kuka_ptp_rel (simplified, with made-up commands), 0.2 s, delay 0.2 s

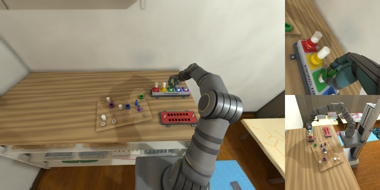R joints 30 32 18 79 24 45 -57, 597 -71 81, 1 3 -100, 89 45 2, 13, tips 12 26 104, 20 51 105, 4 51 105. Torso joints 450. Base. Camera 21 156 583, 70 -2 -72, -3 -100 0

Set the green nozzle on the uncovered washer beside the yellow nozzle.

PTP_REL {A1 0.09, A2 -0.06, A3 0.02, A4 -0.38, A5 -0.03, A6 0.54, A7 -0.10}
GRIP(0.0)
SET_thumb({thumb_x -1.4, thumb_y -8.9, thumb_z 3.4})
SET_index({index_x 0.4, index_y 4.1, index_z 1.3})
SET_middle({middle_x -0.7, middle_y 4.1, middle_z 2.0})
